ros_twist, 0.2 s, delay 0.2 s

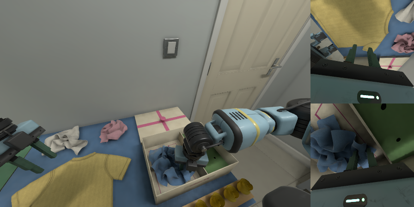R 382 -212 22, 0 1 -100, -43 -90 -1, 27. L 470 245 179, -13 -31 -94, 93 -38 0, 33. Base. Head -17 34. Camera 220 -26 501, 79 -24 -56, -30 -96 0

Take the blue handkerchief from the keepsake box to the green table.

right_twist: {linear: {x: 0.000, y: 0.000, z: 0.000}, angular: {x: 0.00, y: 0.00, z: 0.00}}
right_gripper: {position: 0.015}
left_twist: {linear: {x: 0.000, y: 0.000, z: 0.000}, angular: {x: 0.00, y: 0.00, z: 0.00}}
left_gripper: {position: 0.033}
cmd_vel: {linear: {x: 0.000, y: 0.000}, angular: {z: 0.00}}
head: {pan: 0.00, tilt: 0.00}
